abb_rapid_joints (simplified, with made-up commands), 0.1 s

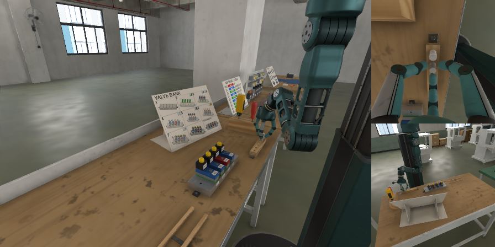R joints 78 -8 127 21 -85 150, 180 -276 59, 0 0 -100, -73 69 0, 26, tips 0 -22 152, 18 10 152, -18 11 152. Torso joints 750. Base. Camera 259 717 493, 31 -87 -38, -94 -34 1
MoveAbsJ [77.9,-7.8,127.4,21.3,-85.5,150.4], v10, fine, tool0;
g_MoveTo 26.2;
Set_thumb [0.0,-21.9,152.1];
Set_index [18.2,10.5,152.0];
Set_middle [-18.4,10.6,152.2];
Set_torso [749.7];
Set_base [0.0,0.0,0.0];

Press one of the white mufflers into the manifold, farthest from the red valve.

MoveAbsJ [77.9,-7.9,127.3,21.4,-85.4,150.4], v10, fine, tool0;
g_MoveTo 24.5;
Set_thumb [0.0,-19.9,152.1];
Set_index [16.8,9.5,152.1];
Set_middle [-16.4,9.9,152.3];
Set_base [-0.1,0.0,0.0];
